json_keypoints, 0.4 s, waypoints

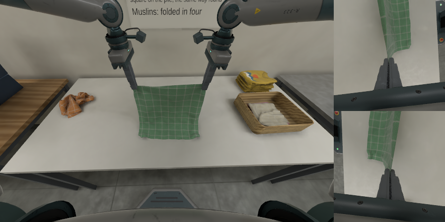R 558 -171 258, 1 5 -100, 100 -1 1, 2. L 561 148 260, 1 -7 -100, -100 1 -1, 2. Base. Head 0 49. Camera 134 0 576, 66 0 -75, 0 -100 0
{"right": {"points": [557.3, -177.6, 378.2, 547.5, -171.2, 258.3, 569.2, -171.4, 258.5]}, "left": {"points": [560.1, 157.0, 379.5, 549.9, 148.3, 259.7, 572.0, 148.0, 259.9]}, "base": [0.0, 0.0, 0.000], "head": [-0.001, 0.850]}

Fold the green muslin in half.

{"right": {"points": [628.4, -178.2, 338.2, 618.3, -171.3, 218.4, 638.3, -171.5, 218.4]}, "left": {"points": [631.1, 156.2, 339.6, 620.8, 148.2, 219.8, 641.1, 148.0, 219.8]}, "base": [0.9, -0.7, 0.001], "head": [-0.001, 0.848]}
